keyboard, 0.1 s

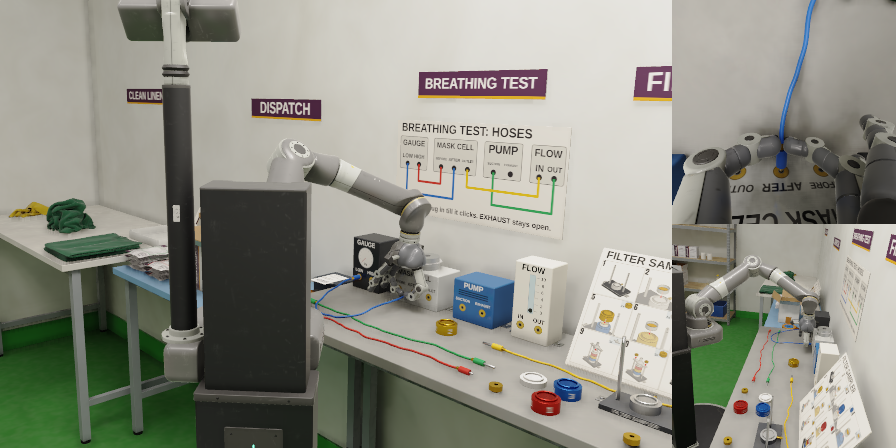R 209 579 1827, -6 99 9, -69 -10 71, 2, tips 0 -16 158, 30 104 171, 0 9 160, -30 105 172. Base. Camera 616, 0 19 98, 100 -1 0

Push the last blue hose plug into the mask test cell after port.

> d2 w1 q1 x2
